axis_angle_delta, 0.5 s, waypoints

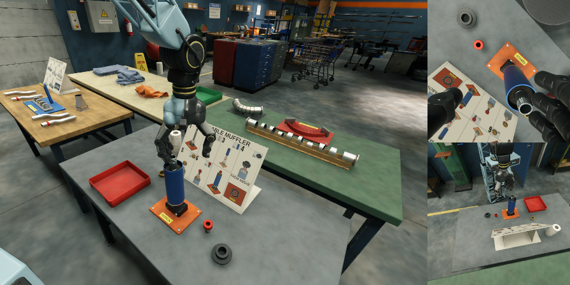R 567 -187 349, -1 0 -100, -40 92 0, 91, tips 0 -60 176, 30 54 178, 0 54 178, -30 55 178. Base. Camera 136 -439 702, 79 30 -54, 38 -92 4

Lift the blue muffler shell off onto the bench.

position: 2.9 6.7 -3.8; rotation: 0.92 0.36 0.16 0.3; gripper: 8.7; thumb: 0.0 0.3 0.0; index: 0.0 0.1 0.0; middle: 0.0 0.0 0.0; ring: 0.0 0.0 0.0
base: 0.0 0.0 0.0
